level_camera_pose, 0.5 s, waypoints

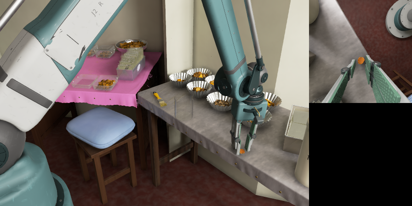R 314 688 872, -4 100 0, -100 -4 -9, 36. Camera 1412, -2 48 88, 100 5 0
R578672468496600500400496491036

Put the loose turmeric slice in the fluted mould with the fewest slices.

R578669468496600501401496491024
